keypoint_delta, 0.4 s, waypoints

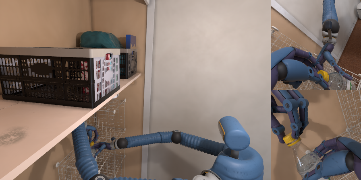R -306 790 1105, -71 35 -62, -66 -1 75, 65, tips 16 -3 144, 23 77 142, 6 78 142, -10 76 138. L -311 687 1102, 0 100 0, -61 0 -79, 27, tips 14 -21 144, 24 -63 142, 5 -63 142, -10 -36 57. Camera 1979, 1 25 97, 100 -2 0

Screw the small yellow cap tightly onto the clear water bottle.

R501502500489500510509501488t500521503i498482495m500492498r500495499 L500501499508501512490501488t501491501i500504499m501506497r500501500
